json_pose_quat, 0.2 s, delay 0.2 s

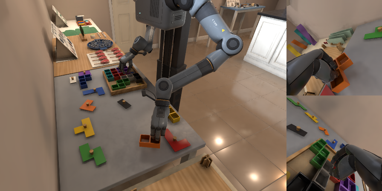R 230 -119 92, 7 -5 -100, 97 -23 8, 15, tips 16 31 123, 25 63 125, 6 62 125, -13 41 67. L 453 432 82, 7 5 -100, -74 -67 -8, 0, tips 17 -38 123, 24 -54 125, 6 -54 124, -13 -41 58. Base. Camera 801 772 674, -50 -62 -61, -77 63 0
{"right": {"position": [0.230, -0.119, 0.092], "rotation": [0.042, 0.785, 0.618, 0.011], "gripper": 0.015, "thumb": [0.016, 0.031, 0.123], "index": [0.025, 0.063, 0.125], "middle": [0.006, 0.062, 0.125], "ring": [-0.013, 0.041, 0.067]}, "left": {"position": [0.453, 0.432, 0.082], "rotation": [0.034, -0.913, 0.407, -0.021], "gripper": 0.000, "thumb": [0.017, -0.038, 0.123], "index": [0.024, -0.054, 0.125], "middle": [0.006, -0.054, 0.124], "ring": [-0.013, -0.041, 0.058]}, "base": [0.000, 0.000, 0.000]}

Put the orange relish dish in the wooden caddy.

{"right": {"position": [0.282, -0.188, 0.129], "rotation": [0.028, 0.785, 0.619, 0.008], "index": [0.024, 0.063, 0.125]}, "left": {"position": [0.434, 0.337, 0.106], "rotation": [0.031, -0.801, 0.597, -0.028], "thumb": [0.022, -0.068, 0.108], "index": [0.023, -0.037, 0.117], "middle": [0.006, -0.040, 0.116], "ring": [-0.013, -0.041, 0.057]}}
